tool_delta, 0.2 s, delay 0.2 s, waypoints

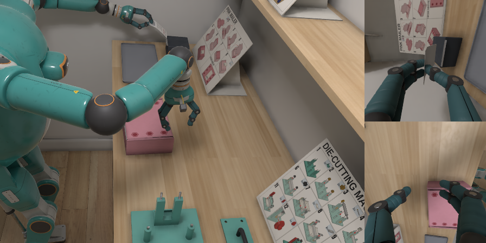R 82 722 904, 10 99 2, -97 11 -21, 58, tips 0 -38 145, 12 37 146, -12 37 147. L -66 737 1691, 97 25 8, -25 97 -2, 0, tips 0 5 144, 12 -6 146, -12 -6 146. Base. Camera 1723, 8 62 78, 99 -13 0

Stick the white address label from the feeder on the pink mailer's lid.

R500500501500500500501t500500500i500500500m500500500 L500498498499500500500t500482490i500516492m500516492 B499500500
